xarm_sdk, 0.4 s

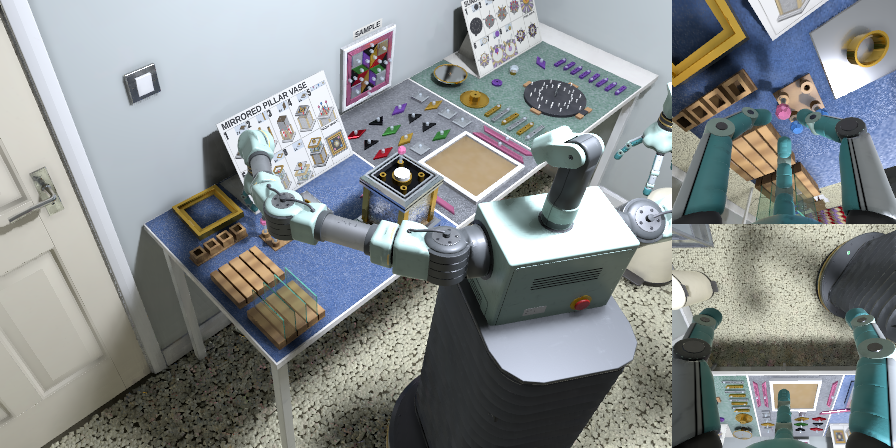R 304 -451 255, 0 0 -100, 0 100 0, 142, tips 0 -82 147, 71 41 147, -71 41 147. L 531 552 86, 1 0 -100, 50 -86 0, 34, tips 0 25 147, 22 -12 147, -22 -12 147. Base. Camera -705 610 1329, 67 -15 -73, -21 -98 1
right.set_servo_cartesian([303.6, -450.6, 254.7, -180.0, -0.1, 180.0])
right.set_gripper_position(850)
right.move_thumb(0.0, -81.9, 146.7)
right.move_index(70.7, 40.8, 146.7)
right.move_middle(-70.7, 40.8, 146.7)
left.set_servo_cartesian([530.6, 552.4, 85.5, 179.9, -0.3, 30.3])
left.set_gripper_position(205)
left.move_thumb(0.0, 25.5, 146.9)
left.move_index(21.7, -12.4, 146.5)
left.move_middle(-21.8, -12.0, 146.6)
base.move(0.0, 0.0, 0.0)

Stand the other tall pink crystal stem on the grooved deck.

right.move_thumb(0.0, -81.8, 146.7)
right.move_middle(-70.7, 40.8, 146.8)
left.set_servo_cartesian([527.8, 554.0, 47.9, 179.9, -0.3, 30.3])
left.move_thumb(0.0, 25.6, 146.8)
left.move_index(21.6, -12.8, 146.4)
left.move_middle(-21.7, -11.7, 146.5)
base.move(0.0, -0.1, 0.0)
